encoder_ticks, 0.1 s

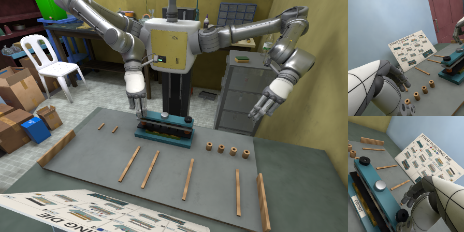R joints 115 40 -103 94 -94 46 -120, 620 46 130, 0 0 -100, 91 41 0, 42, tips 13 19 134, 25 77 136, 7 77 135, -11 43 71. L joints 83 113 -88 120 123 -25 -4, 549 460 152, 18 -33 -93, -93 26 -27, 37, tips 14 -24 134, 25 -77 135, 7 -77 135, -11 -43 71. Torso joints 620. Base. Camera 1085 298 517, -75 -20 -63, -27 96 2
3357,2509,877,3114,978,2571,681,42,13,19,134,25,77,136,7,77,135,-11,43,71,2987,3337,1044,3412,3444,1766,2003,37,14,-24,134,25,-77,135,7,-77,135,-11,-43,71,620,0,0,2048

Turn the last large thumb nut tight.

3352,2496,887,3105,986,2565,654,39,13,22,134,25,77,136,7,77,135,-11,43,71,2987,3337,1044,3412,3444,1766,2003,37,14,-24,134,26,-77,135,7,-77,135,-11,-43,71,620,0,0,2048
